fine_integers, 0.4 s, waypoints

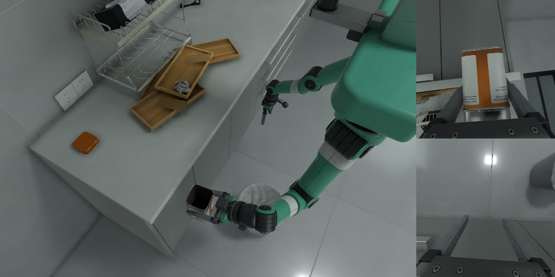R 357 -245 435, 0 0 -100, 0 100 0, 80. L 310 486 803, 90 15 -40, -15 99 3, 74. Base. Camera 77 720 1672, 33 -45 -83, -83 -55 -3
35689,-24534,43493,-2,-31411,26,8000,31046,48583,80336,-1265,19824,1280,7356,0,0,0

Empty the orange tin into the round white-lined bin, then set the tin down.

35715,-24452,43484,0,-31416,1,8000,29352,50676,68277,-1704,20072,3754,6353,-1,12,0
